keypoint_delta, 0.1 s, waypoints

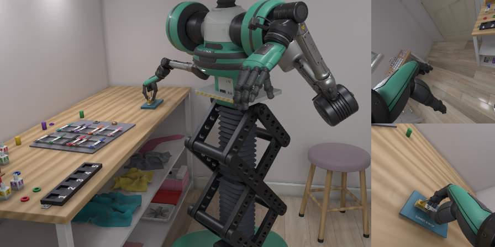R -214 530 2095, -2 100 8, -97 -4 23, 9, tips 16 34 124, 25 58 126, 7 58 126, -10 43 56, -22 42 51. L 158 243 916, 0 100 0, 79 0 62, 96, tips 15 12 123, 21 -106 124, 4 -106 125, -13 -107 122, -28 -104 102. Base. Camera 576, -1 31 95, 100 4 0

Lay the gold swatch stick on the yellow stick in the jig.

R500504500491500502508501498t501501500i499500500m500500500r500499500l501500501 L501500500499500500499500500 B500500500
